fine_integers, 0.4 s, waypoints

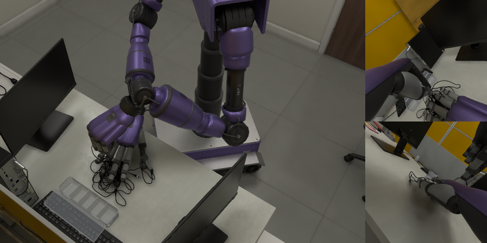R 511 479 703, 14 26 -96, 45 85 29, 85, tips 120 154 151, 60 256 162, 10 275 171, -41 259 163, -85 214 148. L 611 539 925, 13 5 -99, -93 -34 -13, 0, tips 29 -74 219, 32 -97 221, 11 -79 109, -18 -75 98, -39 -74 89. Camera 471 1529 2286, -12 -62 -78, -98 17 2
51137,47935,70303,7318,29475,4372,8534,12028,15362,15142,6015,25564,16232,1009,27468,17087,-4056,25939,16291,-8526,21359,14768,61142,53866,92549,-24798,17372,-1154,0,2921,-7364,21873,3213,-9678,22116,1121,-7912,10944,-1781,-7489,9793,-3857,-7377,8931

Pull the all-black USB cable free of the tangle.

51101,47937,70280,7297,29483,4358,8503,12068,15390,15164,6018,25561,16236,1011,27461,17098,-4013,25829,16410,-8589,21779,14148,61135,54145,93744,-24339,17442,-1568,0,2949,-10470,20668,3317,-6693,20883,1117,-7879,10994,-1789,-7514,9749,-3757,-7298,8956
